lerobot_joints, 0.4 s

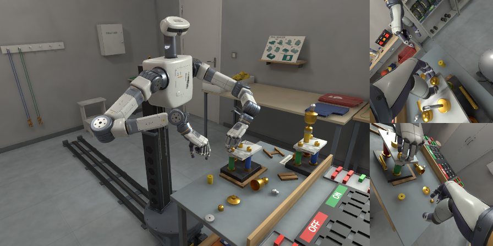R joints -16 63 3 136 46 -65 26, 401 -299 202, 0 0 -100, 96 26 0, 32, tips 15 14 125, 15 79 126, 7 44 74, -10 40 66, -21 39 59. L joints 66 13 -80 79 96 -65 -55, 483 -94 170, 0 -2 -100, 37 93 -1, 29, tips 15 -26 124, 24 -70 125, 7 -69 125, -10 -40 66, -21 -39 59. Torso joints 808. Base. Camera 870 -1145 775, -50 78 -38, 85 53 -3
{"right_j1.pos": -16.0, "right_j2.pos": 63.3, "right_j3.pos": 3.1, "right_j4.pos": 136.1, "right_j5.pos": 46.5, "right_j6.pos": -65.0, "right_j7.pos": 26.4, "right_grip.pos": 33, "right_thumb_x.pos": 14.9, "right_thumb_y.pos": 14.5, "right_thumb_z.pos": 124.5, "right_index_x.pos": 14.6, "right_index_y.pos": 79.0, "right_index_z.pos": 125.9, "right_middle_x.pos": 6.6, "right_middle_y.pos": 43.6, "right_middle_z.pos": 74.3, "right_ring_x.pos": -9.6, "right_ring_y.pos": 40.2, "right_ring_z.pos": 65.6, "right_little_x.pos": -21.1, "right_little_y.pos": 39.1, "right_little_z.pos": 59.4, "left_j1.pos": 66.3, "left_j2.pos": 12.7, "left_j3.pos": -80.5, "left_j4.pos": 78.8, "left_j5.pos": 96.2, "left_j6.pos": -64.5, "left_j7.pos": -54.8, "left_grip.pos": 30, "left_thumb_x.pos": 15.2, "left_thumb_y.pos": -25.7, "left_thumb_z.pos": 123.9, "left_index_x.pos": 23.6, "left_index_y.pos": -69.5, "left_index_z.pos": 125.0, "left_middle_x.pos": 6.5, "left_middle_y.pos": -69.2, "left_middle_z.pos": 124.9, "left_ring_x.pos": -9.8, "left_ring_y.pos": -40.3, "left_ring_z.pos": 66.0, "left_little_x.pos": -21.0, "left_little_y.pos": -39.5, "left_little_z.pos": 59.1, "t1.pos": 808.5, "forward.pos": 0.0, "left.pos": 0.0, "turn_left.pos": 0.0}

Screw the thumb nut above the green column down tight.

{"right_j1.pos": -15.7, "right_j2.pos": 63.3, "right_j3.pos": 2.8, "right_j4.pos": 136.1, "right_j5.pos": 46.4, "right_j6.pos": -65.2, "right_j7.pos": 26.5, "right_grip.pos": 33, "right_thumb_x.pos": 14.8, "right_thumb_y.pos": 14.6, "right_thumb_z.pos": 124.5, "right_index_x.pos": 15.0, "right_index_y.pos": 79.7, "right_index_z.pos": 125.8, "right_middle_x.pos": 6.6, "right_middle_y.pos": 43.7, "right_middle_z.pos": 73.7, "right_ring_x.pos": -9.7, "right_ring_y.pos": 40.2, "right_ring_z.pos": 65.1, "right_little_x.pos": -20.9, "right_little_y.pos": 39.0, "right_little_z.pos": 59.4, "left_j1.pos": 62.1, "left_j2.pos": 17.8, "left_j3.pos": -78.3, "left_j4.pos": 84.5, "left_j5.pos": 93.4, "left_j6.pos": -55.5, "left_j7.pos": -45.9, "left_grip.pos": 20, "left_thumb_x.pos": 16.0, "left_thumb_y.pos": -34.7, "left_thumb_z.pos": 122.8, "left_index_x.pos": 23.6, "left_index_y.pos": -64.3, "left_index_z.pos": 124.2, "left_middle_x.pos": 6.5, "left_middle_y.pos": -63.1, "left_middle_z.pos": 124.0, "left_ring_x.pos": -10.4, "left_ring_y.pos": -40.3, "left_ring_z.pos": 65.0, "left_little_x.pos": -21.3, "left_little_y.pos": -39.4, "left_little_z.pos": 58.6, "t1.pos": 808.5, "forward.pos": 0.0, "left.pos": 0.0, "turn_left.pos": 0.0}
